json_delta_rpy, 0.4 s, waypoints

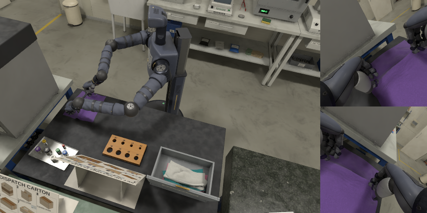R 590 132 849, 10 11 -99, 91 -41 4, 0, tips 12 43 120, 21 43 123, 2 50 125, -11 44 119, -28 49 109. L 671 271 850, -5 -14 -99, -81 58 -4, 7, tips 14 -33 123, 22 -55 126, 3 -55 125, -13 -55 121, -28 -57 109. Base. Camera 332 1229 2005, -16 -61 -77, -98 18 6

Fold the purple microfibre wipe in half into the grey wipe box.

{"right": {"position": {"x": 0.0, "y": -0.1, "z": -0.1}, "thumb": {"thumb_x": 7.8, "thumb_y": 31.6, "thumb_z": -19.1}, "index": {"index_x": -3.2, "index_y": -19.2, "index_z": -11.6}, "middle": {"middle_x": 4.1, "middle_y": -13.2, "middle_z": -7.4}, "ring": {"ring_x": -0.1, "ring_y": 0.7, "ring_z": -0.2}, "little": {"little_x": 0.0, "little_y": 0.5, "little_z": -0.5}}, "left": {"position": {"x": -2.4, "y": 0.5, "z": -0.3}, "rotation": {"roll": 0.5, "pitch": -0.1, "yaw": 1.9}, "grip": 0.21, "thumb": {"thumb_x": 1.1, "thumb_y": 4.2, "thumb_z": 1.3}, "index": {"index_x": -0.4, "index_y": -8.2, "index_z": -0.4}, "middle": {"middle_x": 0.5, "middle_y": -9.6, "middle_z": 0.0}, "ring": {"ring_x": 0.0, "ring_y": -10.0, "ring_z": 0.0}, "little": {"little_x": 0.0, "little_y": -9.7, "little_z": 0.0}}}
